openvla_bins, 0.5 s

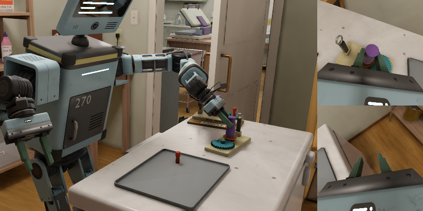R -295 143 890, 40 88 -24, -77 18 -61, 43. L 296 72 1477, 67 73 -13, -42 23 -88, 31. Base. Camera 563, 4 -96 -27

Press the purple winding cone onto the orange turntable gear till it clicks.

128 128 128 128 128 128 99 128 131 129 128 128 128 109 128 128 128
